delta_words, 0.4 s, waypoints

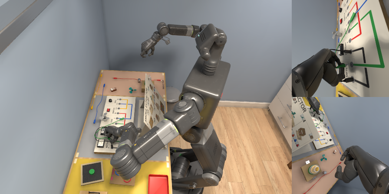R 36 809 1222, -7 99 15, -88 1 -48, 9, tips 18 29 107, 18 64 108, 7 43 74, -10 41 66, -21 39 60. L -192 1064 690, -48 84 -25, 53 6 -84, 1, tips 18 -34 106, 19 -56 108, 6 -44 65, -10 -42 57, -22 -41 52. Base. Camera 1118, 2 70 71, 100 -4 0

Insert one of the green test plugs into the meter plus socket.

R right 0 open 1t500500500i500501499m500500500r500500500l500500500 L down 7 tipaway 1 close 1t500496498i501504498m500500500r500499500l500500500 B500500500
